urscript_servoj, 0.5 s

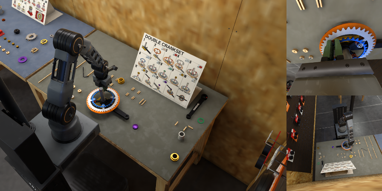R joints -10 26 128 0 25 8, 404 62 76, 0 0 -100, 4 -100 0, 8. Torso joints 584. Base. Camera -302 -723 1273, 51 36 -78, 58 -82 0
servoj([-0.1789, 0.4615, 2.2351, -0.0025, 0.4443, 0.1382])
rq_move(232)
set_torso([0.584])
set_base([0.000, 0.000, 0.0000])

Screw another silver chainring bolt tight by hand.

servoj([-0.1680, 0.4595, 2.2396, -0.0017, 0.4412, 0.3865])
rq_move(192)
set_base([0.000, 0.000, 0.0003])
